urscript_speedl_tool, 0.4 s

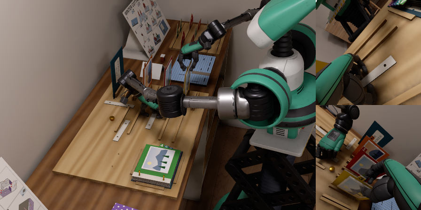R 135 934 1529, -3 100 1, -96 -3 27, 14, tips 15 32 124, 24 62 125, 6 61 125, -10 40 66, -21 39 59. L -18 1109 1397, 5 99 16, -96 0 28, 18, tips 17 -24 107, 17 -70 108, 6 -44 74, -10 -40 66, -21 -39 60. Base. Camera 1923, 0 60 80, 100 0 0

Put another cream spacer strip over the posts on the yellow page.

speedl(in_tool([0.001, 0.001, 0.017, 0.00, 0.00, 0.00]), a=5) # right
rq_move(217) # right
set_thumb([0.000, 0.000, 0.000]) # right
set_index([0.000, 0.000, 0.000]) # right
set_middle([0.000, 0.000, 0.000]) # right
set_ring([0.000, 0.000, 0.000]) # right
set_little([0.000, 0.000, 0.000]) # right
speedl(in_tool([0.000, 0.001, 0.008, 0.00, 0.00, 0.00]), a=5) # left
rq_move(205) # left
set_thumb([0.000, 0.000, 0.000]) # left
set_index([0.000, 0.000, 0.000]) # left
set_middle([0.000, 0.000, 0.000]) # left
set_ring([0.000, 0.000, 0.000]) # left
set_little([0.000, 0.000, 0.000]) # left
set_base([0.000, 0.000, 0.000])
